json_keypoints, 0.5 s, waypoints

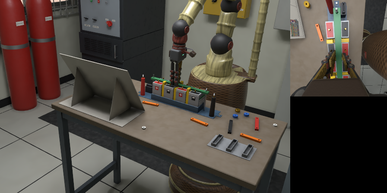R 427 -122 125, 0 -1 -100, -99 11 0, 27. Base. Camera 1799 413 713, -80 -42 -42, -47 88 2
{"arm": {"points": [427.0, -120.8, 245.3, 450.1, -124.6, 125.3, 403.7, -119.7, 125.3]}, "base": [0.0, 0.0, 0.000]}

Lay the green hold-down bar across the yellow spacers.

{"arm": {"points": [452.5, -121.9, 284.9, 481.2, -126.2, 164.9, 423.8, -119.7, 164.8]}, "base": [-0.2, 0.4, 0.001]}
